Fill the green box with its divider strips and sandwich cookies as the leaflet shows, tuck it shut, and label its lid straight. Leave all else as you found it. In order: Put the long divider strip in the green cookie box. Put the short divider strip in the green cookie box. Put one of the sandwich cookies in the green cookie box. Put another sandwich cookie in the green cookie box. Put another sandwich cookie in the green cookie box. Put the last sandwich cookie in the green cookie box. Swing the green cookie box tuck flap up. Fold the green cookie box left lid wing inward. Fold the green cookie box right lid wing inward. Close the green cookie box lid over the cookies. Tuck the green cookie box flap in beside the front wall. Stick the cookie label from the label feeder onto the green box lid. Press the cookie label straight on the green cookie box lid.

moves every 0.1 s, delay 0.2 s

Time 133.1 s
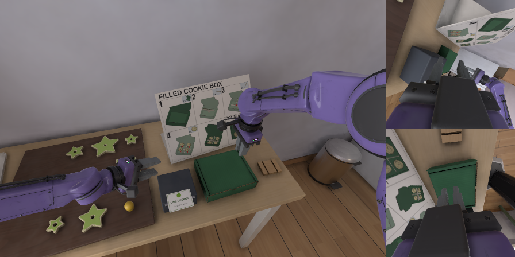C545 R541634354500600501530501404016e555530287 L466636339568546557530412536036e368575262 E505545

R500499501 L495503489502504500500
R501499501499500500500 L496503489502505500500
L497502489502505500500
R501499502 L498503489503505500500
L498502489503505500500
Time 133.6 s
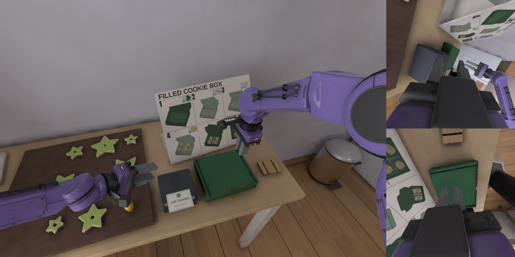C545 R542633355500600500529500404016e555531287 L465637334572544554532410531036e366576257 E505545

R500499501 L498502488503505499500
L500503483503507498500
L504507474503509497500
L506509467504512496500
R501500500 L508510462504513496500e500488502
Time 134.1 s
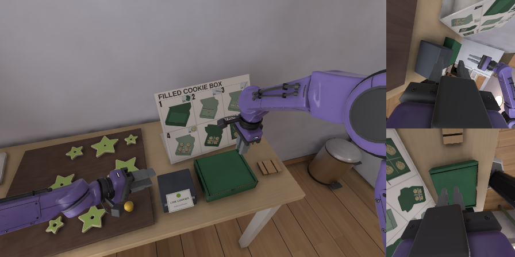C545 R542633355500600500530500404016e556531287 L465639328578540548533408523036e366577254 E505545

L511512454504515494500e501490506
L515514448504517493500e501497508
L514513452503516493500e501504506
L511510463502513495500
L506505478501508497500
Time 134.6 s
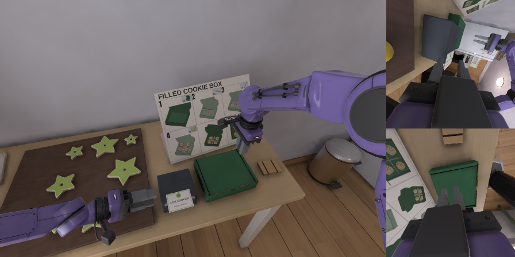C545 R542633355500600500530500404016e556531287 L469643311589531534529405512036e366574255 E505545

hold
hold
hold
hold
hold
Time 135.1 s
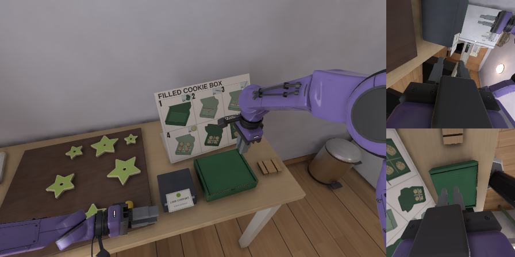C545 R542632355500600500530500404016e556531287 L471645303593527526526404508036e366575255 E505545

hold
L501500499
hold
hold
L501500500
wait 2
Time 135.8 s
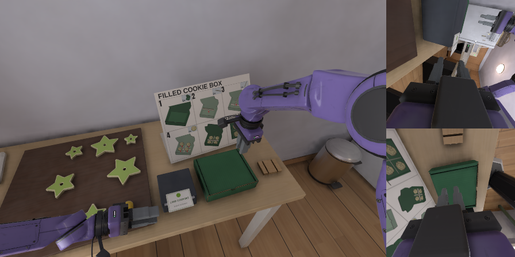C545 R542632355500600500530500404016e556531287 L471645303592528526526404508036e366575255 E505545

hold
Re500499500 Le501494507
Le502488514
Le505481522
L500500500e508479526
Le511476530
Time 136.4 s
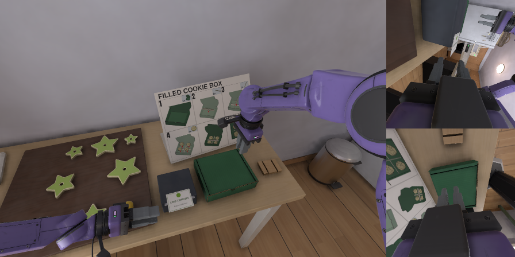C545 R542633355500600500530500404016e556531287 L471645303592528526526404508036e367573259 E505545

Le515476533
Le519474536
Le523473538
Le526474538
Le521481528
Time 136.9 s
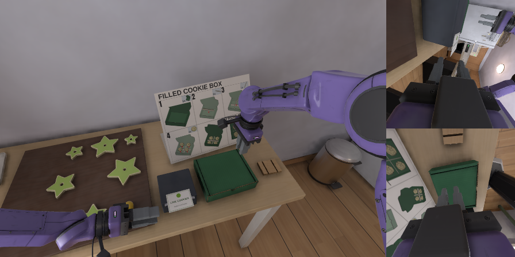C545 R542633355500600500530500404016e556531287 L471645303593528526526404508036e373562273 E505545

hold
hold
hold
L506501503
L514503506
